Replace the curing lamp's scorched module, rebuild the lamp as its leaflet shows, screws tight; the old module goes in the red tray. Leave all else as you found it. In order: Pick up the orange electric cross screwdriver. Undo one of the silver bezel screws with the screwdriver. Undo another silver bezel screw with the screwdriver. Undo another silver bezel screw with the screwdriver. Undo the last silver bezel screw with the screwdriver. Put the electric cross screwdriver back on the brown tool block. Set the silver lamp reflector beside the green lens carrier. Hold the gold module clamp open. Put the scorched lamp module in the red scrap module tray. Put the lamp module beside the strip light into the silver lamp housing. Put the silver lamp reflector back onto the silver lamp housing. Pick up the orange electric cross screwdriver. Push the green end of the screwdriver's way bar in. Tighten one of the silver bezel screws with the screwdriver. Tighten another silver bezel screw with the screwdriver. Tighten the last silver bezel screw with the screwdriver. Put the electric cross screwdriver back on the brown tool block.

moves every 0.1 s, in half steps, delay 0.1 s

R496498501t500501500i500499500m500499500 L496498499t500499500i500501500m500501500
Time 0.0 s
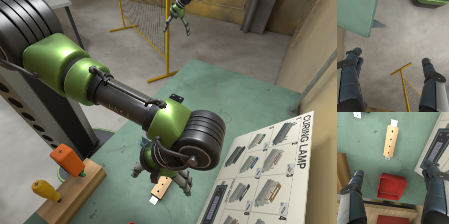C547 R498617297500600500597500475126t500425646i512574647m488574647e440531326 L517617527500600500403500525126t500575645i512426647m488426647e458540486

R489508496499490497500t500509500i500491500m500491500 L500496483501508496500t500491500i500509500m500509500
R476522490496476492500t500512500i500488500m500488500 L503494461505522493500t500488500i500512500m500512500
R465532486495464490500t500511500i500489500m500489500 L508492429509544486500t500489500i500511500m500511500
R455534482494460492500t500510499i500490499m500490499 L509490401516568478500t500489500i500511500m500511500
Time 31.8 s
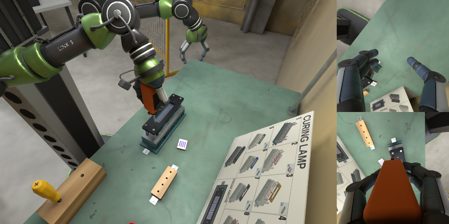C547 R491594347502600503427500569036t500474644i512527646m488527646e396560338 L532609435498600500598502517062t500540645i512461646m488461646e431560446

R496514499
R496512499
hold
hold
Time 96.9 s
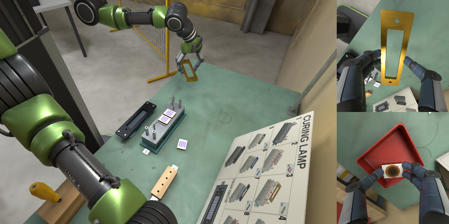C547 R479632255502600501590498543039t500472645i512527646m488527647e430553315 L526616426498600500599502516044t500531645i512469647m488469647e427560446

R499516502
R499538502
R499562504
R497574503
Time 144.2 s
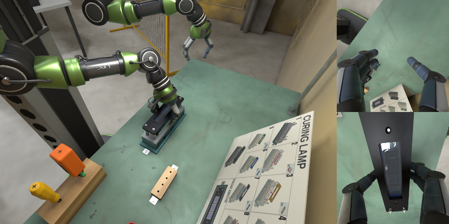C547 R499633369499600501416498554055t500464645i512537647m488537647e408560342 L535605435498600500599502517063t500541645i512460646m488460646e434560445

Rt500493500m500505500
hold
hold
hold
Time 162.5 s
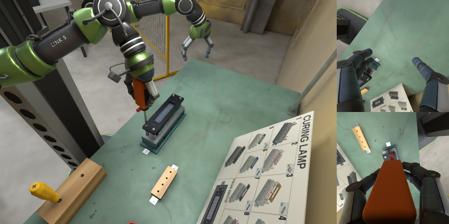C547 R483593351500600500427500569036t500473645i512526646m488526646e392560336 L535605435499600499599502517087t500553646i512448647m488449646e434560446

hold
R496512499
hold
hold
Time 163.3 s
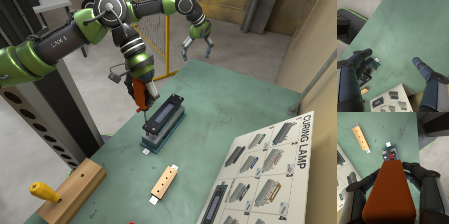C547 R483593351499600500427500568036t500473645i512525646m488526646e392560336 L535605435499600499599502517087t500553646i512448647m488449646e434560446

hold
hold
hold
hold
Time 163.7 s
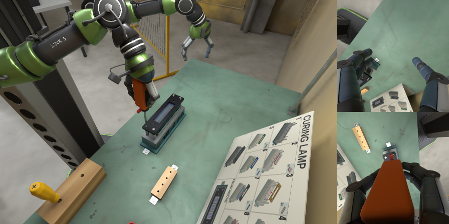C547 R483593351499600500426500567036t500473645i512525646m488526645e392560336 L535605435499600499599502517087t500553646i512448647m488449646e434560446

R497504503500492500500
R497498503500484500500
R497486501500484500500
R498476499
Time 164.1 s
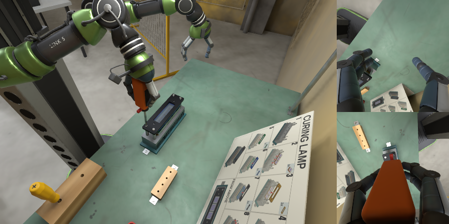C547 R483593351499600500422499563036t500473645i512526646m488526646e391560336 L535605435498600499599502517087t500553646i512448647m488449646e434560446

R510472491501502498500
R521470482501510496500
R529480476502516494500
R530486474501518496500
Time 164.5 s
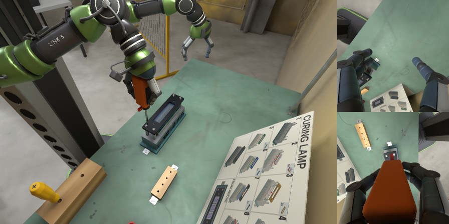C547 R485590350500600500423500563036t500473645i512526646m488526646e393560337 L535605435499600499599502517087t500553646i512448647m488449646e434560446

R524496481501514496500
R515500488
R506502494
hold
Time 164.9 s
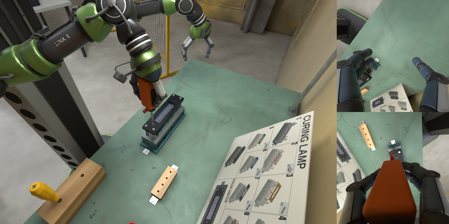C547 R489589347502600501427500569036t500473645i512526646m488526646e396560338 L535605435498600499599502517087t500553646i512448647m488449646e434560446

hold
hold
hold
hold
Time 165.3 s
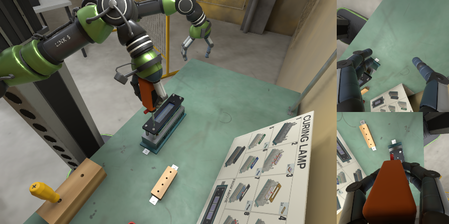C547 R489590347502600501427501569036t500473645i512526646m488526646e396560338 L535605435498600499599502517087t500553646i512448647m488449646e434560446

hold
R497500497
R496504494
R494508494
R495512496
R496516499
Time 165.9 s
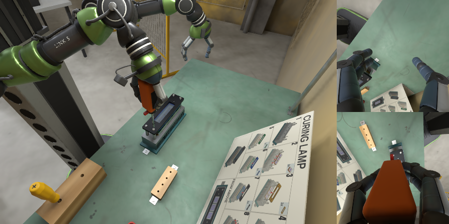C547 R489591346502600501427501569036t500473645i512526646m488526646e395560337 L535605435499600499599502517087t500553646i512448647m488449646e434560446

R498518499
R498514499
hold
hold
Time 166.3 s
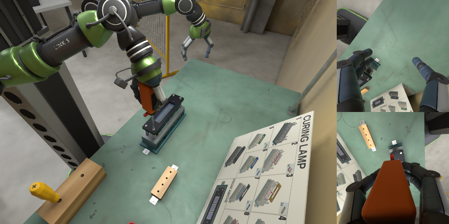C547 R489592346502600501427501569036t500473645i512526646m488526645e394560337 L535605435499600499599502517087t500553646i512448647m488449646e434560446

R498512499
hold
hold
hold
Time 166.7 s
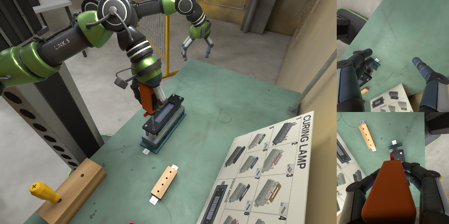C547 R489592346502600501427501569036t500473645i512526646m488526645e395560337 L535605435499600499599502517087t500553646i512448647m488449646e434560446

hold
hold
hold
R496512499
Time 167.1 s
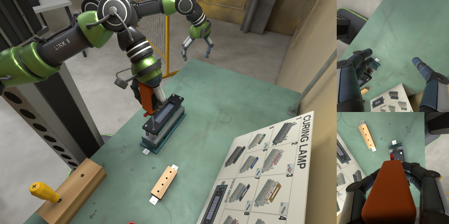C547 R489592346502600501427501569036t500473645i512526646m488526645e395560337 L535605435499600499599502517087t500553646i512448647m488449646e434560446

hold
R496512499
hold
hold
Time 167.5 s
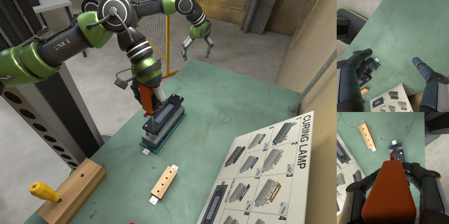C547 R489593346502600501427501569036t500473645i512526646m488526645e395560337 L535605435499600499599502517087t500553646i512448647m488449646e434560446

R496514501
hold
hold
R498512499
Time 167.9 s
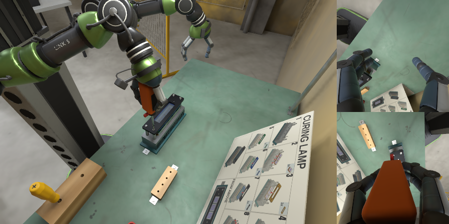C547 R489593346502600501428501569036t500473645i512526646m488526645e394560337 L535605435499600499599502517087t500553646i512448647m488449646e434560446

hold
hold
hold
hold
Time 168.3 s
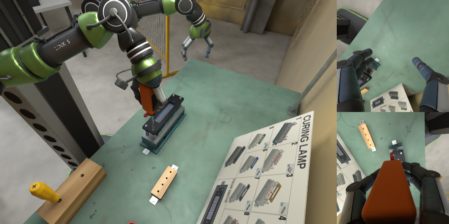C547 R489593346502600501427501569036t500473645i512526646m488526645e395560337 L535605435499600499599502517087t500553646i512448647m488449646e434560446

hold
R496512499
hold
hold
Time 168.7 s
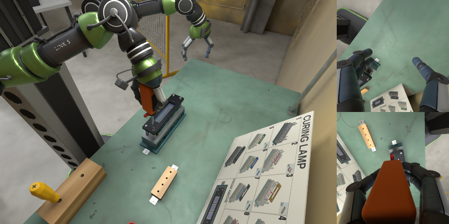C547 R489593346502600501427501569036t500473645i512526646m488526645e395560337 L535605435499600499599502517087t500553646i512448647m488449646e434560446

hold
hold
R496512499
hold
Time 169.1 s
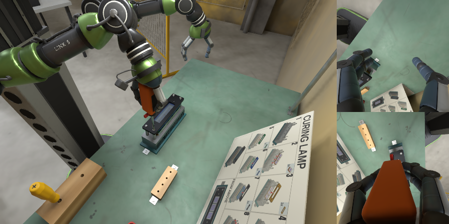C547 R489593346502600501427501568036t500473645i512526646m488527645e394560337 L535605435499600499599502517087t500553646i512448647m488449646e434560446

hold
hold
hold
R499506497499494502500
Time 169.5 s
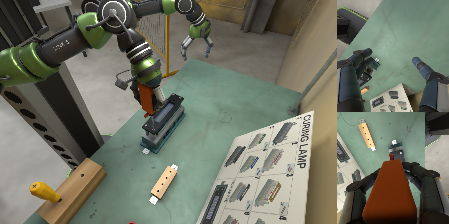C547 R489594346502600501426501567036t500473645i512526646m488527645e394560337 L535605435499600499599502517087t500553646i512448647m488449646e434560446

R499498497499484502500
R498486499500484500500
R499476502500490500500
R509474518
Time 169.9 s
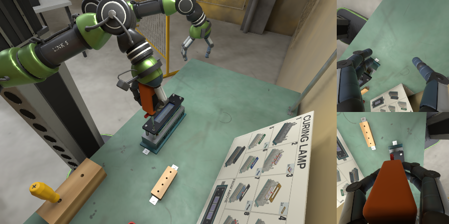C547 R489593346501600501421501561036t500473645i512526646m488526646e393560337 L535605435498600499599502517087t500553646i512448647m488449646e434560446

R522474540500502500500
R540484567500504500500
R555490591500508500500
R567490606498508499500
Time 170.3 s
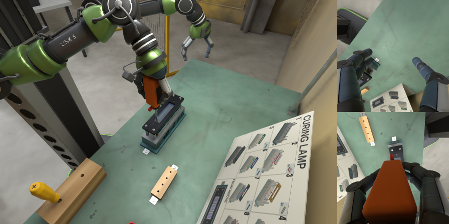C547 R494590354501600501422501562036t500473645i512526646m488526646e401560339 L535605435499600499599502517087t500553646i512448647m488449646e434560446

R571490614498508499500
R572488616500508500500
R570488615500508500500
R567488610500508500500
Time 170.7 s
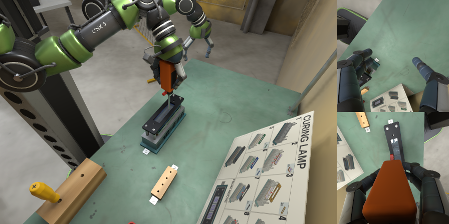C547 R506589372501600500425501566036t500473645i512526646m488526646e417559347 L535605435498600499599502517087t500553646i512448647m488449646e434560446

R561490599500508500500
R547492578500506500500
R532496555
R519502532
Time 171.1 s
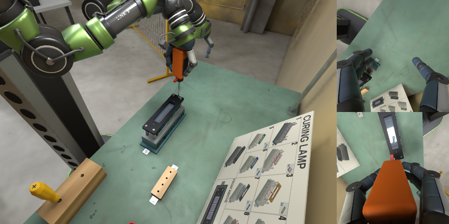C547 R514588385501600499427501569036t500473645i512526646m488526646e429555355 L535605435498600499599502517087t500553646i512448647m488449646e434560446

R509508516
R502508505
R499504502
hold
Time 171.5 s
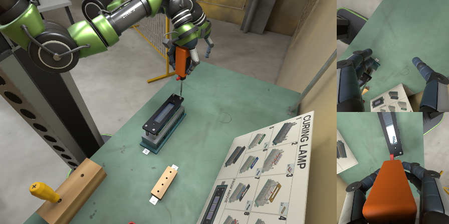C547 R516590388501600499427501569036t500473645i512526646m488526646e430554357 L535605435498600499599502517087t500553646i512448647m488449646e434560446

hold
hold
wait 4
R495496496t500523492m500482495
hold
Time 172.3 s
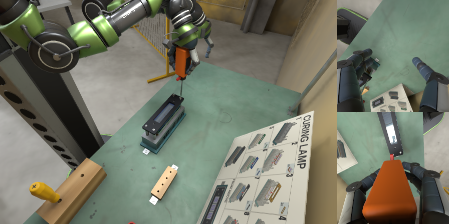C547 R516590388501600499427501569036t500473645i512526646m488526646e430554357 L535605435498600499599502517087t500553646i512448647m488449646e434560446

hold
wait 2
R497498497
R496500494
R496506494
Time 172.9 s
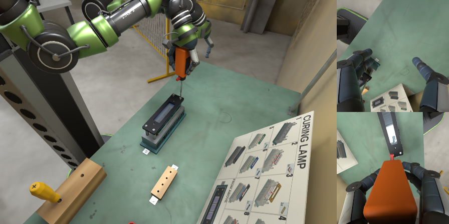C547 R515590387501600499427501569036t500473645i512526646m488526646e430554356 L535605435498600499599502517087t500553646i512448647m488449646e434560446

R495510496
R494516498
R496518499
R496516499
